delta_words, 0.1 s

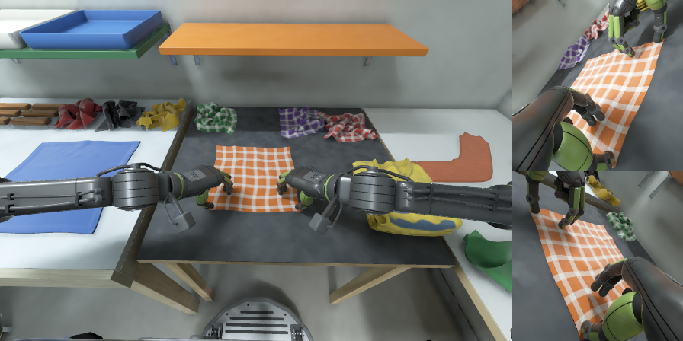R 93 447 295, -14 98 17, -63 -22 74, 42, tips 14 18 125, 23 75 125, 6 75 125, -10 40 66, -21 40 60. L -100 448 298, 14 98 16, -66 21 -72, 42, tips 14 -17 124, 24 -74 125, 6 -74 125, -10 -40 66, -21 -39 60. Base. Camera 469, 0 75 66, 100 0 0

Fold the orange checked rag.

R down 4 tipnear 4 tipright 3 close 6t501505499i500498500m500498500r500500499l500500499 L down 4 near 1 tipnear 4 tipleft 3 close 4t501497500i500501500m500501500r501500500l500500499 B500500500
